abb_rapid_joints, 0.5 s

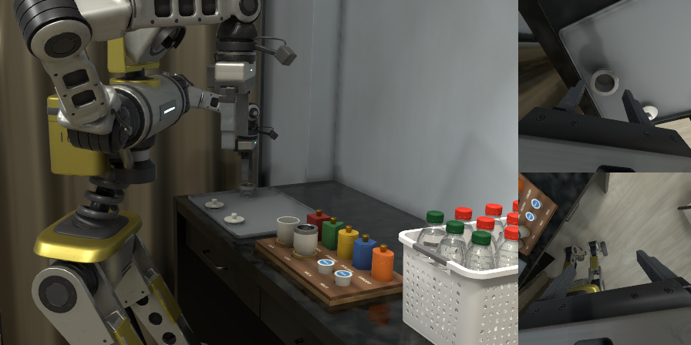R joints -7 126 37 119 -46 93 -135, 304 -265 391, 0 0 -100, 0 -100 0, 110. L joints 99 109 -115 68 -87 74 -41, 168 707 81, 0 0 -100, 0 -100 0, 68. Torso joints 371. Base. Camera 485 -1259 576, -14 96 -24, 99 14 2
T_ROB_R: MoveAbsJ [-7.5,125.8,37.5,118.8,-46.0,93.3,-135.2], vmax, fine, tool0;
T_ROB_R: g_MoveTo 110.0;
T_ROB_L: MoveAbsJ [98.7,109.1,-114.6,68.0,-86.5,73.6,-40.8], vmax, fine, tool0;
T_ROB_L: g_MoveTo 67.8;
Set_torso [371.5];
Set_base [0.0,0.0,0.0];

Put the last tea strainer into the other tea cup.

T_ROB_R: MoveAbsJ [-7.5,125.8,37.5,118.7,-45.9,93.4,-135.2], vmax, fine, tool0;
T_ROB_L: MoveAbsJ [101.9,106.9,-124.0,64.7,-83.3,68.0,-42.3], vmax, fine, tool0;
Set_base [-0.1,0.0,0.0];
